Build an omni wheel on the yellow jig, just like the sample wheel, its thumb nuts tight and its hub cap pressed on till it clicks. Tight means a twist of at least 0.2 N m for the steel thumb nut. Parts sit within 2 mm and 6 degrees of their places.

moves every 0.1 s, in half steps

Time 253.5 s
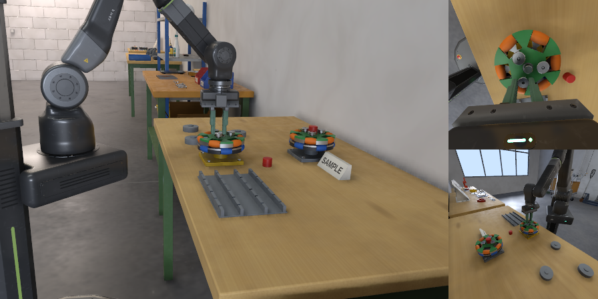C516 R503575552501600500600499505024e445443547

R496498499500612500500
R496498499500610500500
R496498499500610500500
R496498499500612500500
R496498499500612500500
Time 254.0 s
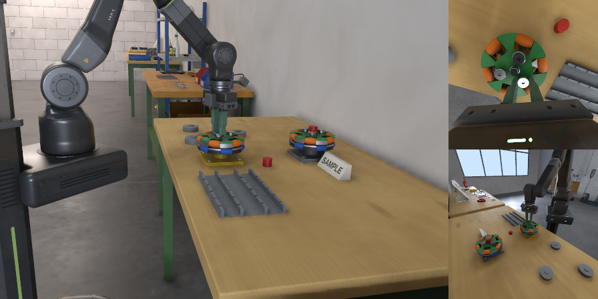C516 R503575552500600500554500416024e446443547

R496498499500610500500
R496498499500610500500
R496498499500612500500
R496498499500612500500
R496498499500610498500
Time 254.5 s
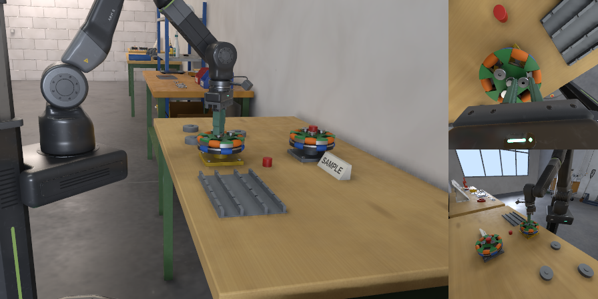C516 R503575552500600500454500411024e446443547

R496498499500610498500
R496498499500612500500
R496498499500612500500
R496498499500610500500
R496498499500610500500
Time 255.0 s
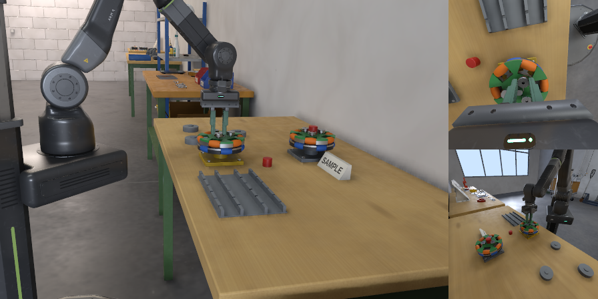C516 R503575552500600500400500495024e446443547

R496498499500612500500
R496498499500612500500
R496498499500610500500
R496498499500602498515
R496498499500566498508
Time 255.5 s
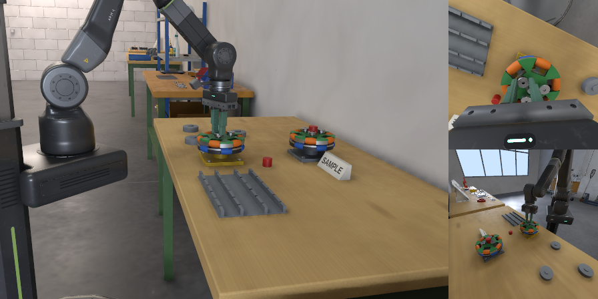C516 R503575552501600500440500580024e446443547

R496498499500524500500
hold
hold
hold
hold
hold
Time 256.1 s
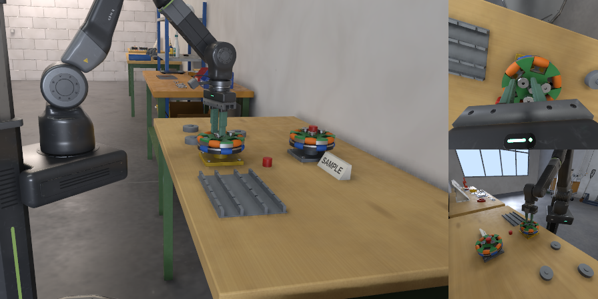C516 R502575552500600500444500583032e446443547

R498498500500454500500
R498498500500406500500
R498498500500390500500
R498498500500390500500
R498498500500390500500
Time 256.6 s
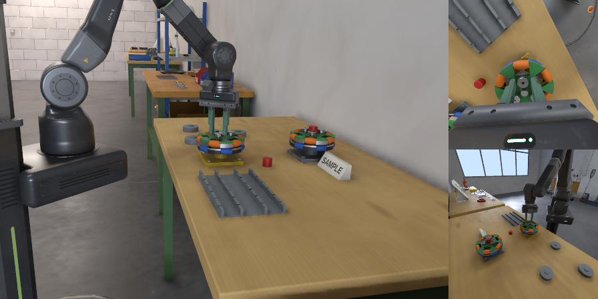C516 R503575552500600500402500521032e445443547

R498500500500388500500
R498500500500388500500
R498498502500390500500
R498498502500390500500
R498498500500390500500
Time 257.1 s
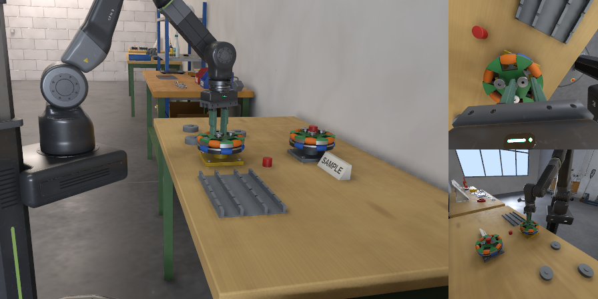C516 R503575552500600500433500426032e445443547

R498500500500388500500
R498498500500388500500
R498498500500390500500
R498498500500390500500
R498500500500390500500
